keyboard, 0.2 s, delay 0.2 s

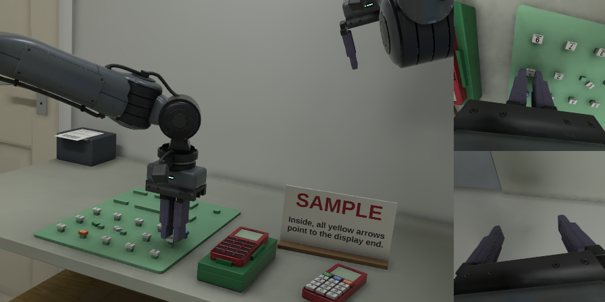R 308 42 1063, 39 91 15, -90 34 28, 94. L -66 373 883, 0 100 0, -92 0 40, 14. Base. Camera 406, 2 24 97, 100 -8 0

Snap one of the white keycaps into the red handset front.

L> d20 r15 s22 x6
